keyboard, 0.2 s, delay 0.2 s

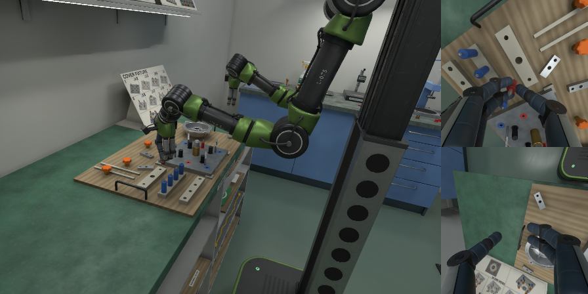R 98 356 1358, 2 94 34, -5 34 -94, 42, tips 0 -30 145, 12 29 147, -12 29 147. L -145 459 870, -1 100 0, -60 0 80, 1, tips 0 9 144, 12 -12 146, -12 -6 145. Base. Camera 560, 5 41 91, 99 -12 0

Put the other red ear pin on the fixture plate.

L> d24 f6 w33 e5 x1 thumb 0 -1 0 index 0 1 0
